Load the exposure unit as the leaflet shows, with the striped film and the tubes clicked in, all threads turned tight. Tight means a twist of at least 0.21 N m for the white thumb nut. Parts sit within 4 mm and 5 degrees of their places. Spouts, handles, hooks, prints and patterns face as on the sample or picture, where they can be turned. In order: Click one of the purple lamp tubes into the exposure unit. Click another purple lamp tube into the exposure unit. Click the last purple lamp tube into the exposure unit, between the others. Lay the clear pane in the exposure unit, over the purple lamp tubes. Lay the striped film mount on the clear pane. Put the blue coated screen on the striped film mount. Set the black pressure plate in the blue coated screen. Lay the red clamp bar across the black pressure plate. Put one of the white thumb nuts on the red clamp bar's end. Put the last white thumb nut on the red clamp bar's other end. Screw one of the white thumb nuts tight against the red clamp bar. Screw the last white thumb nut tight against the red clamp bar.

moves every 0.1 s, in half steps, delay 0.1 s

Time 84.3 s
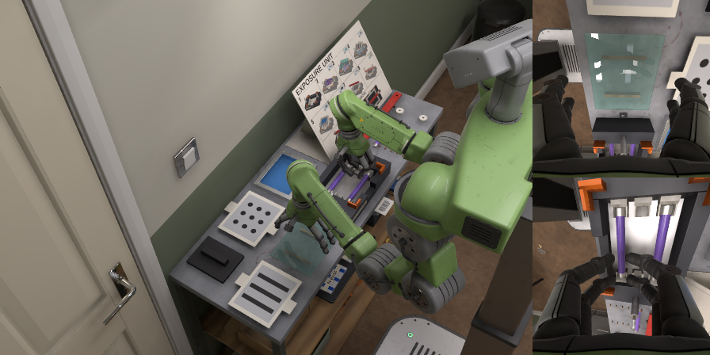C550 R544866564514598490419518556017t519483646i518517646m482517646r482483646e596814525 L500871503500600500418500557126t518582642i518419643m482419643r482581643e547829445

R527444585509500513500t500498501i500502501m500502501
R534460593509500513500
R541476597511498514500r500499500
R547490598512498515500
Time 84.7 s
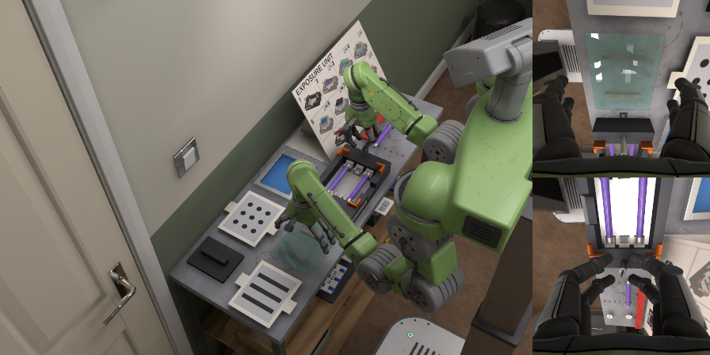C550 R549857580506600495418508557021t519481646i518519647m482518647r482482646e598810528 L500871503500600500418500557126t518582642i518419643m482419643r482581643e547829445

R551502595514500516500
R555516591512500515500
R561530584512498515500e524526519
R562542576512500515500e524524514
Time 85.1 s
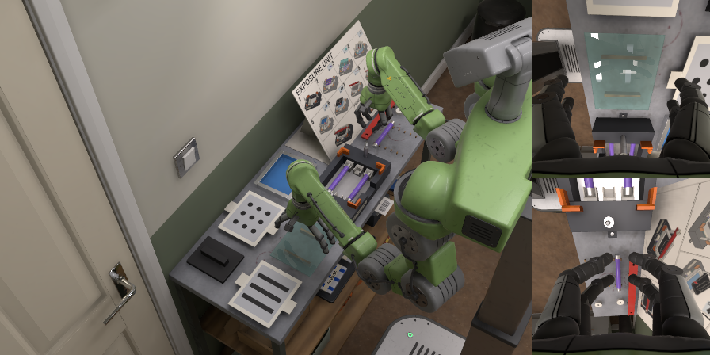C550 R561860603493600504417492556021t519481646i518519647m482518647r482481646e602816535 L500871503500600500418500557126t518582642i518419643m482419643r482581643e547829445

R558552567511500514500 Le499496502
R546558550508500511500
R533556532508500506500
R517546515505500503500
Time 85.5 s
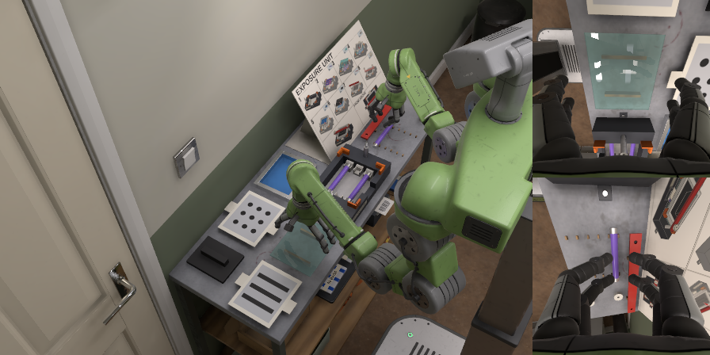C550 R571871615485598509418482555021t519481646i518519647m482518647r482481646e606821537 L500871503500600500418500557126t518582642i518419643m482419643r482581643e547829445

R509534505504500502500
R503522499
R502514496
R501506498
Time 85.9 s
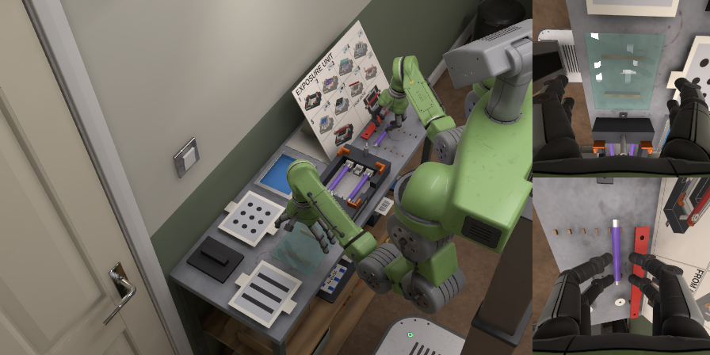C550 R572877616484598511418481554021t519481646i518519647m482518647r482481646e607823537 L500871503500600500418500557126t518582642i518419643m482419643r482581643e547829445

R501504498
hold
hold
hold
R501506498
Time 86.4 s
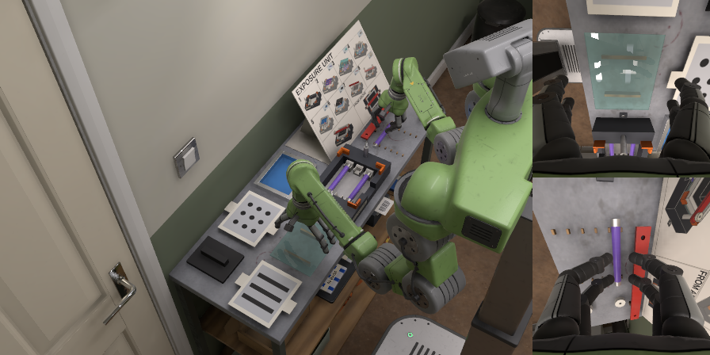C550 R572878616484598511418481555021t519481646i518519647m482518647r482481646e607823537 L500871503500600500418500557126t518582642i518419643m482419643r482581643e547829445

R501516498500502500500
R501528498
R499536497
R502534496
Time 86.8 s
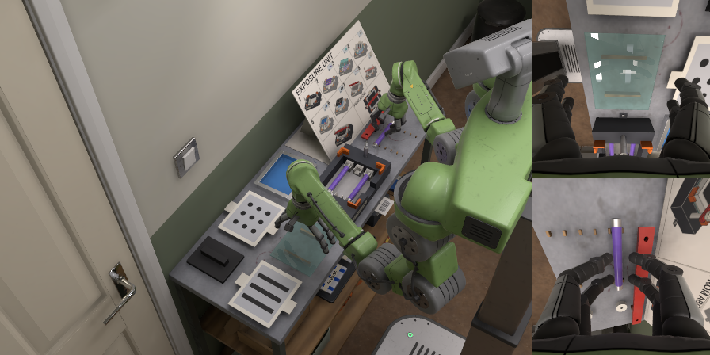C550 R572883616484598511419481555021t519481646i518519647m482518647r482481646e607825537 L500871503500600500418500557126t518582642i518419643m482419643r482581643e547829445

R502528496
R501520498
R501516498
hold
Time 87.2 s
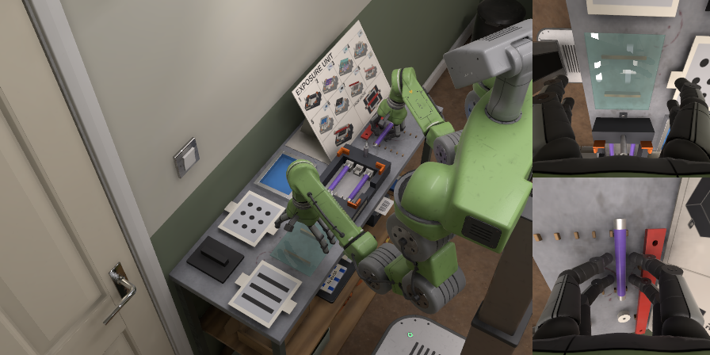C550 R572889616484598511419481555021t519482646i518519647m482518647r482481646e607827537 L500871503500600500418500557126t518582642i518419643m482419643r482581643e547829445

hold
hold
Rt500502501i500496500m500497500r500502501
R499502497t500504501i500494500m500495500r500504501
Rt500504500m500495500r500505500
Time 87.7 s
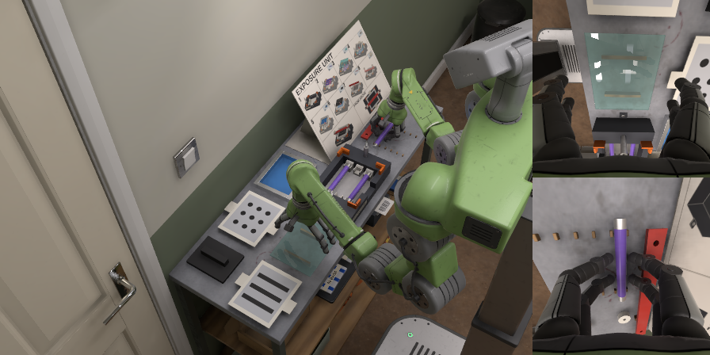C550 R572889616484598511419481555018t519483647i518517647m482517647r482482647e607827537 L500871503500600500418500557126t518582642i518419643m482419643r482581643e547829445

Rt500505500i500494500m500495500r500506500
Rt500501500i500499500m500495500r500506500
R501502498t500508497i500486494m500488495r500512495
Rt500525486i500463477m500464478r500536478
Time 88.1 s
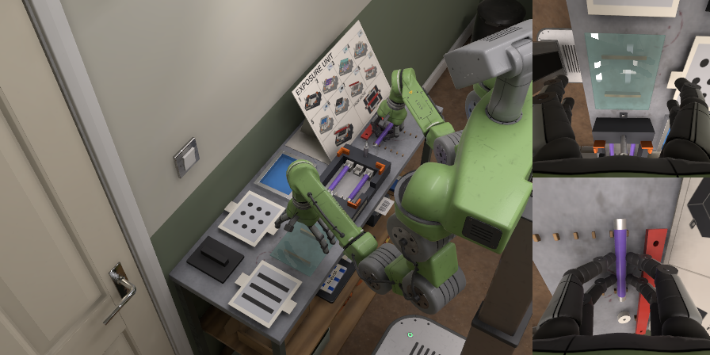C550 R572888616484598511419481555012t519486647i518514648m482514647r482486648e607827537 L500871503500600500418500557126t518582642i518419643m482419643r482581643e547829445

Rt500539472i500448455m500450456r500551456
Rt500541468i500447448m500447449r500553448
Ri500447449m500448450r500553449
Rm500449451r500552450
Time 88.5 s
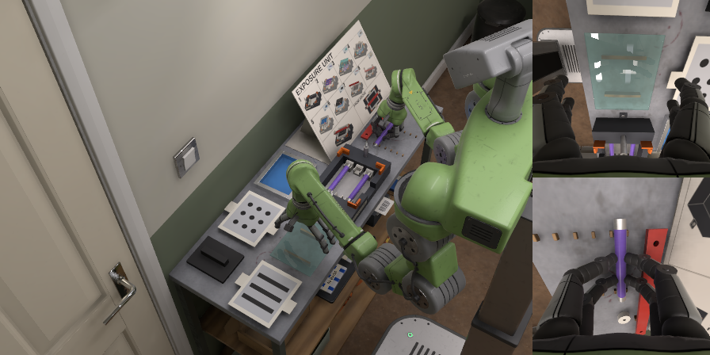C550 R572889616484598511419481555006t519489645i518511646m482511645r482488646e607827537 L500871503500600500418500557126t518582642i518419643m482419643r482581643e547829445

R499494497t500538471i500449452m500450453r500551453
R499482497t500535475i500451458m500452459r500548459
R497464496t500532479i500454464m500456465r500545465
R496446491t500528483i500458470m500460471r500541471
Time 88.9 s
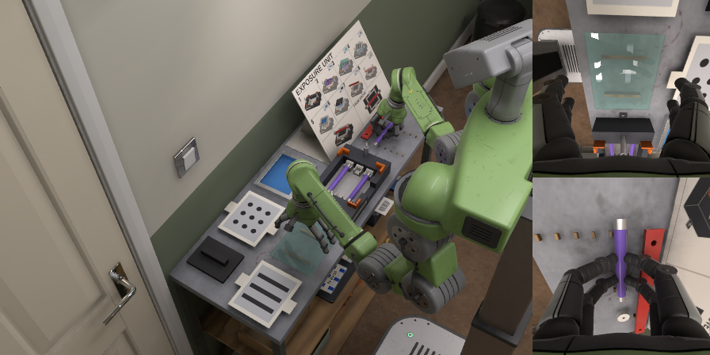C550 R572885616484598511419481555006t519489645i518511646m482511645r482488646e607826536 L500871503500600500418500557126t518582642i518419643m482419643r482581643e547829445

R485428481498500499500t500525486i500462475m500464476r500537476
R473414473497500496500t500521489i500467480m500469481r500532481
R461412462t500518492i500472485m500474486r500527485
R449418450496500496500t500514494i500478489m500480490r500522489
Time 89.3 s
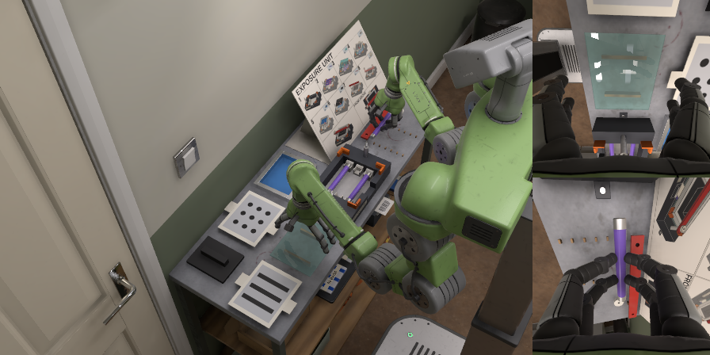C550 R567869611486598510419482555007t519488646i518511646m482511646r482488646e605822535 L500871503500600500418500557126t518582642i518419643m482419643r482581643e547829445

R444428438495500493500t500510496i500484493m500486494r500516493
R439438429495500493500t500506498i500491496m500492497r500509496e481466484 Le499502502
R439452420495500493500t500504499i500493498m500494498r500507498
R439462416495500493500r500507497
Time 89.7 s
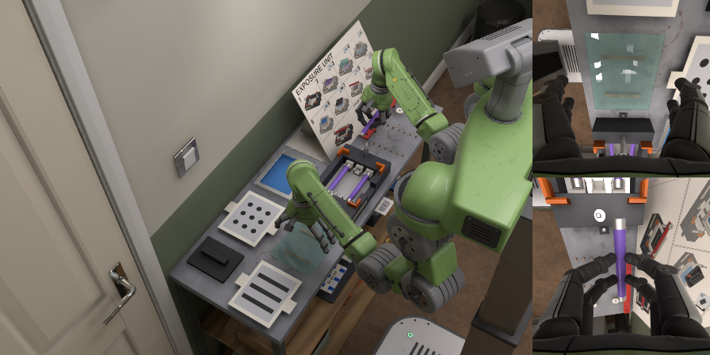C550 R554856597490599507418488556009t519487646i518512646m482512646r482487646e602815531 L500871503500600500418500557126t518582642i518419643m482419643r482581643e547829445

R442476410494500495500t500505498
R445486405492500494500
R451500401493500492500
R456514401495500493500
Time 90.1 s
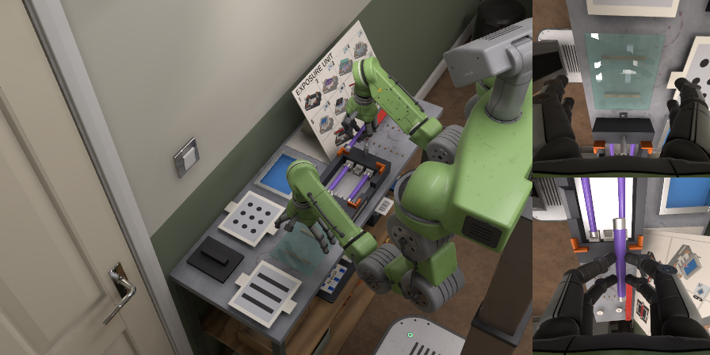C550 R543853578496600504418495557009t519487647i518512647m482513646r482487646e599814526 L500871503500600500418500557126t518582642i518419643m482419643r482581643e547829445

R464536408494500495500e500516473
R473552421496500496500e503522477
R485560445496500496500 Le499496502
R493560470
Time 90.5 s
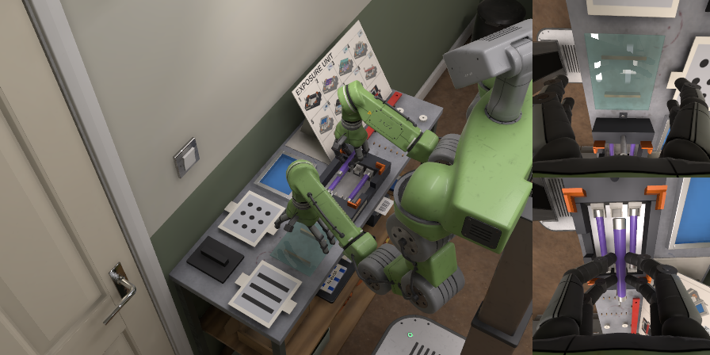C550 R537862563500600501418499557009t519487647i518512647m482513646r482487646e599817521 L500871503500600500418500557126t518582642i518419643m482419643r482581643e547829445

R497548487
R500534496
R500520500
R502512501
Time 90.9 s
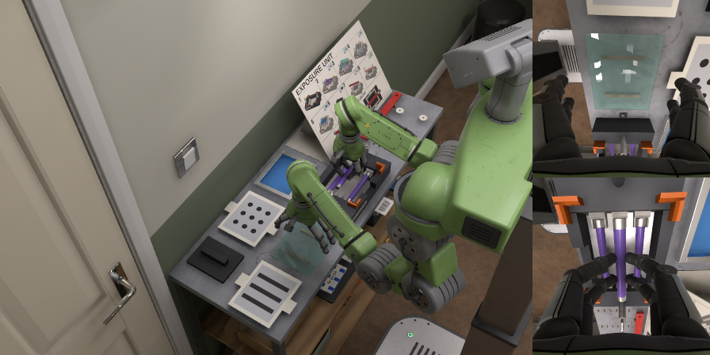C550 R536871560500600500418500557009t519487646i518512647m482513646r482487646e600822520 L500871503500600500418500557126t518582642i518419643m482419643r482581643e547829445

R503506499
R503502499
hold
R501500498
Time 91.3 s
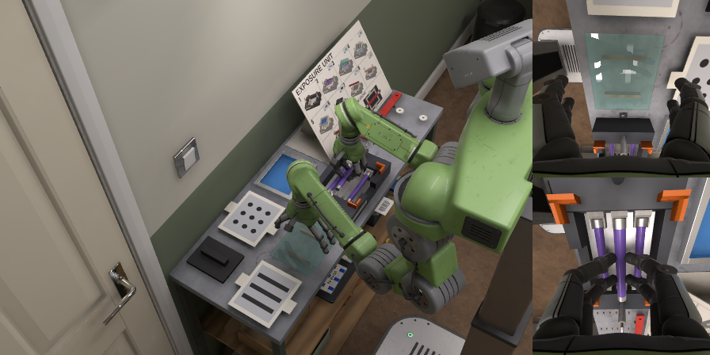C550 R536873560500600500418500557009t519487646i518512647m482513646r482487646e600823520 L500871503500600500418500557126t518582642i518419643m482419643r482581643e547829445

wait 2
R503510499
R504522500
R504536500
R503544499
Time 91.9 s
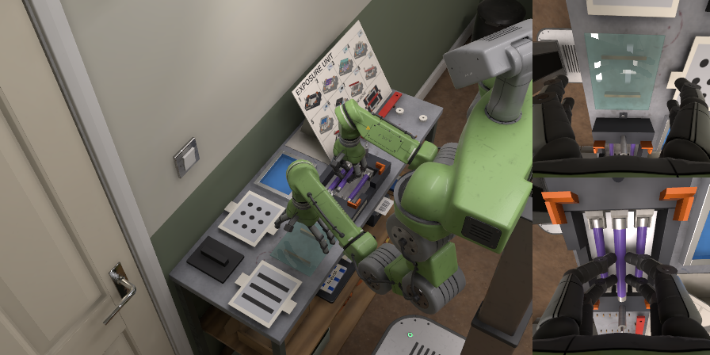C550 R536876560500600500418500557009t519487646i518512647m482513646r482487646e601825520 L500871503500600500418500557126t518582642i518419643m482419643r482581643e547829445

R501538498
R501524498
R501512498
hold
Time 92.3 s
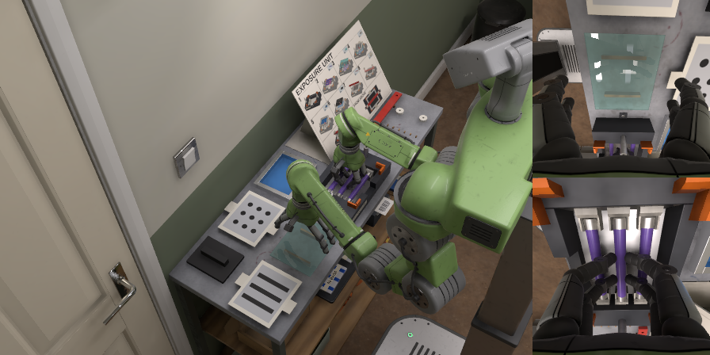C550 R536883560500600500418501557009t519487646i518512647m482512646r482487646e601828519 L500871503500600500418500557126t518582642i518419643m482419643r482581643e547829445

hold
hold
Rt500504498i500494497m500495498r500505498
Rt500501499i500498499m500498499r500502499
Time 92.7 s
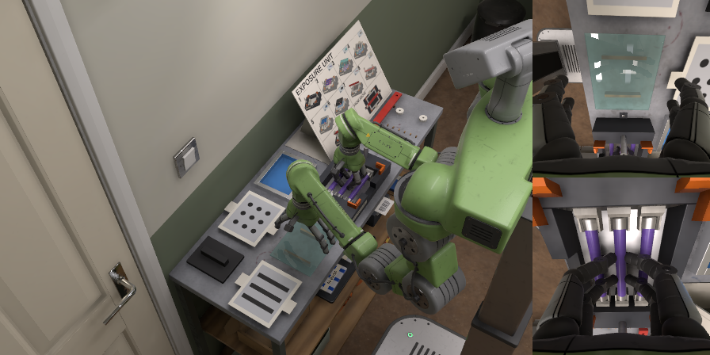C550 R536883560500600500418500557009t519487646i518512647m482512646r482487646e601828519 L500871503500600500418500557126t518582642i518419643m482419643r482581643e547829445

Rt500499500i500501500m500501500r500499500
Rt500499500i500501500r500499500
Rt500498500i500502500m500502500r500498500
Rt500497500i500503500m500503500r500498500
R503496499t500495500i500507500m500506500r500495500
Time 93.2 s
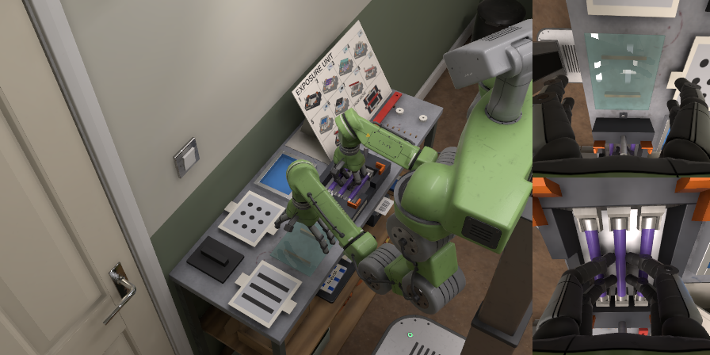C550 R536883560500600500418500557014t519485646i518514647m482514646r482485646e601828519 L500871503500600500418500557126t518582642i518419643m482419643r482581643e547829445

R501488498t500497500i500505500
R501482498t500498500m500503500
R501482498
R501488498
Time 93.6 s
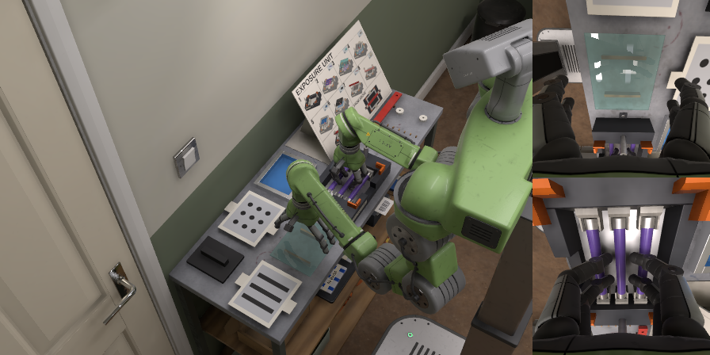C550 R536881560500600500418500557022t519481646i518519647m482519646r482481646e601827519 L500871503500600500418500557126t518582642i518419643m482419643r482581643e547829445

hold
hold
hold
hold
hold
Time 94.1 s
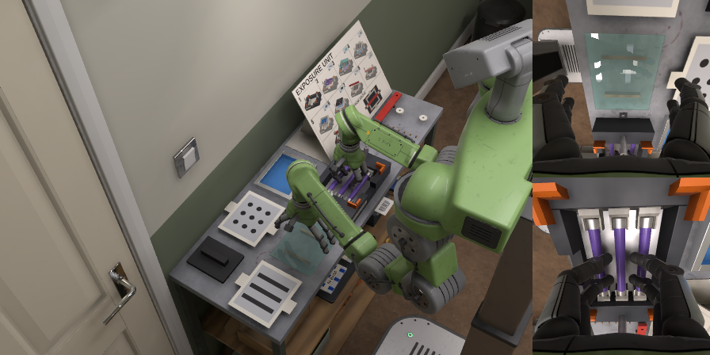C550 R536880560500600500418500557023t519481646i518520647m482519646r482481646e601827520 L500871503500600500418500557126t518582642i518419643m482419643r482581643e547829445

R502500501
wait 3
Rt500504500i500494499m500496500r500504500
Ri500494499
Rt500504500i500495500m500496500
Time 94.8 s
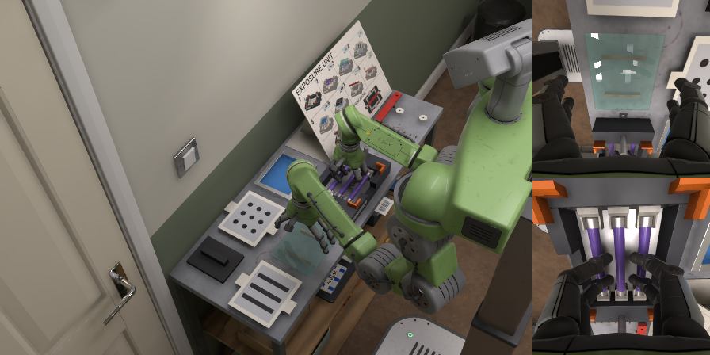C550 R536880561500600500418500557019t519483646i518517647m482518646r482482646e601827520 L500871503500600500418500557126t518582642i518419643m482419643r482581643e547829445

Rt500504500i500496500m500496500r500504500
Rt500504500i500496500m500496500r500504500
Rt500504500i500495500m500496500
Rt500504500i500496500m500495500r500504500
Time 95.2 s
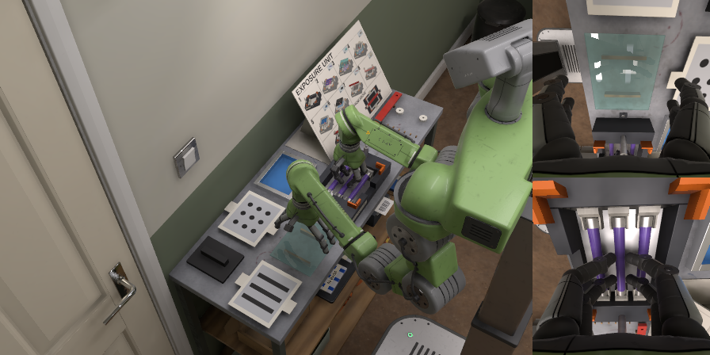C550 R536880561500600500418500557008t519488646i518512646m482513646r482487646e601827520 L500871503500600500418500557126t518582642i518419643m482419643r482581643e547829445

Rt500504500i500496500m500495500r500504500
Rt500504500i500495500m500495500
Rt500504500i500495500m500495500r500504500
Rt500504500m500496500r500504500
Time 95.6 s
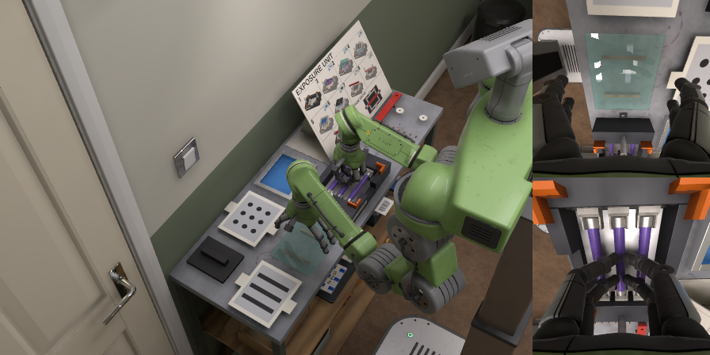C550 R536880561500600500418500557000t519492646i518507647m482508647r482491646e601827520 L500871503500600500418500557126t518582642i518419643m482419643r482581643e547829445

Rr500504501
R501500498t500502499i500497499m500498499r500501500
R501504498t500505498i500492497m500493497r500505497
R503510499r500506497
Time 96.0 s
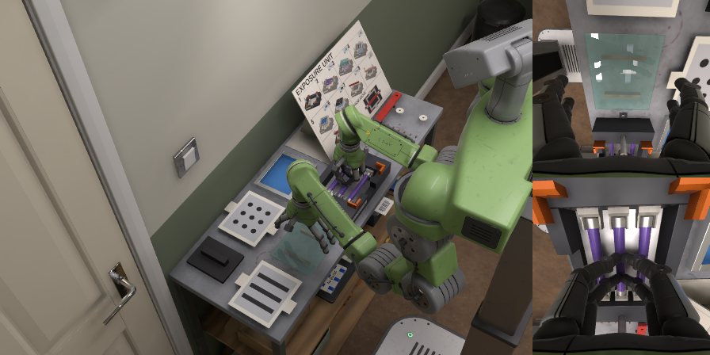C550 R536881561500600500418500557000t519494647i518507647m482506647r482492647e601827520 L500871503500600500418500557126t518582642i518419643m482419643r482581643e547829445

R503516499
R504524497t500507497i500489495m500491496r500509496
R504532497
R504536497
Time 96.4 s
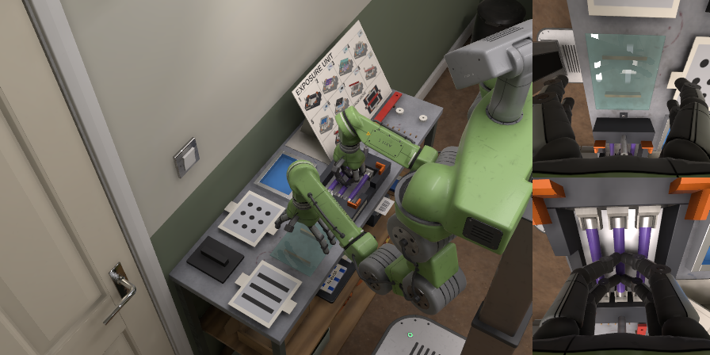C550 R536881561500600501418499557000t519494647i518506647m482505646r482492646e601827520 L500871502500600500418500557126t518582642i518419643m482419643r482581643e547829445

R504540497
R504542497
Rr500510497
R504536497
R504526497
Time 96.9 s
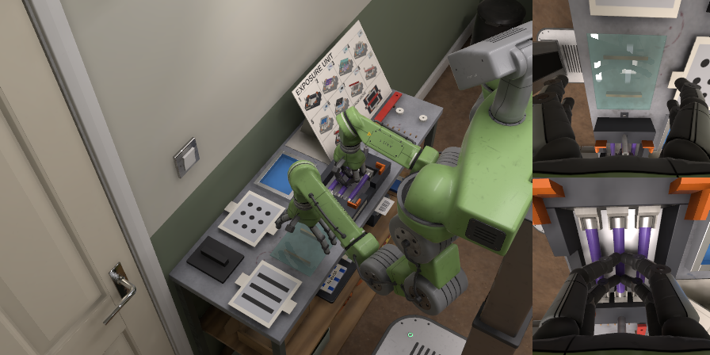C550 R536881561499600501418498557000t519493647i518506647m482505646r482491646e601827520 L501870502499600500418499557126t518582642i518419643m482419643r482581643e547829445

R504518497
R504510497498500499500
R504506497
R504504497
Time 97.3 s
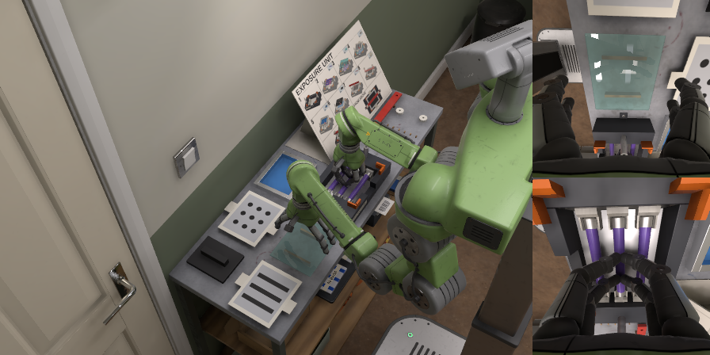C550 R536881561500600500418500557000t519494647i518506647m482505646r482491646e601827520 L500871503500600500418500557126t518582642i518419643m482419643r482581643e547829445

R504502497
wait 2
Ri500490496
Rt500502498i500495497m500497498r500504498
Rt500493500i500506499m500506500r500496500
Rt500488500i500512500m500513501r500490501
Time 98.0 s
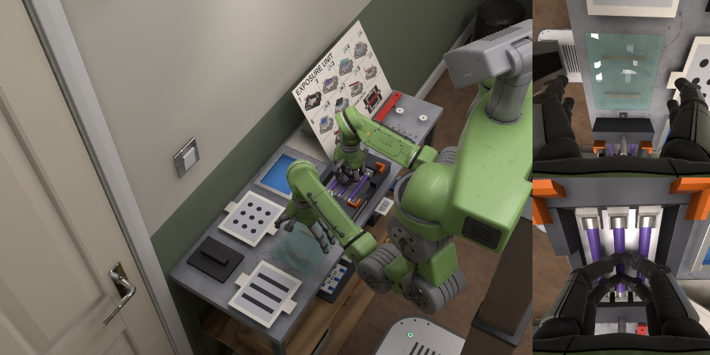C550 R536881561500600500418500557000t519492646i518506646m482506646r482492646e601827519 L500871503500600500418500557126t518582642i518419643m482419643r482581643e547829445

R501504498t500489500i500513500m500513501r500489501
hold
hold
hold
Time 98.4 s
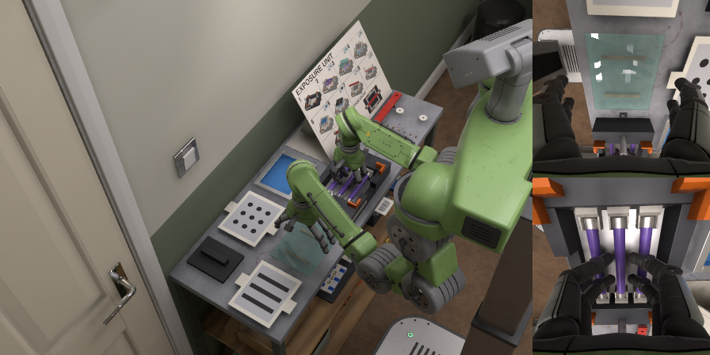C550 R536882561500600500418500557020t519482646i518518646m482518647r482482647e601827519 L500871503500600500418500557126t518582642i518419643m482419643r482581643e547829445

hold
R503500499
R503502499
R501504498
R501506498
R501508498
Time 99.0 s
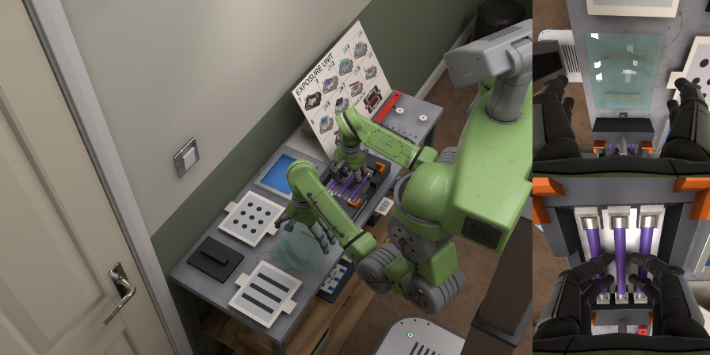C550 R536882561500600500418500557022t519481646i518519646m482519647r482481647e601828519 L500871503500600500418500557126t518582642i518419643m482419643r482581643e547829445

R503508499
R503506499
R503508499
Ri500501501m500501500
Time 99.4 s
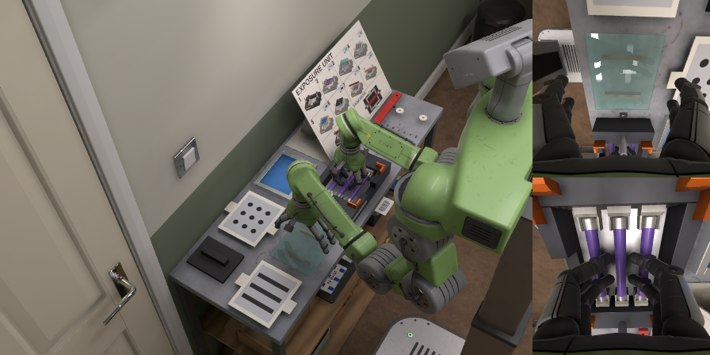C550 R536883561500600500418499557021t519481646i518518646m482518647r482482647e602828519 L500871503500600500418500557126t518582642i518419643m482419643r482581643e547829445

Rm500502500
R500506500
hold
Rt500502500i500499501m500500501r500502500
Rt500504500i500497501m500498501r500505500
Rt500504500i500496500m500497501
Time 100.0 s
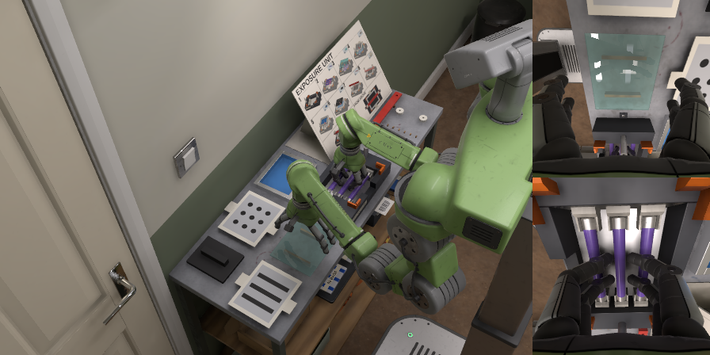C550 R536884561499600500418499557018t519482646i518516646m482517646r482482646e601828519 L500871503500600500418500557126t518582642i518419643m482419643r482581643e547829445

Rt500504500i500496500m500497501r500505500
Rt500499500i500501500m500496500r500499500
Rt500509497i500487495m500488495r500514495
Rt500526486i500464478m500465478r500537478
Rt500540472i500450456m500451456r500552455
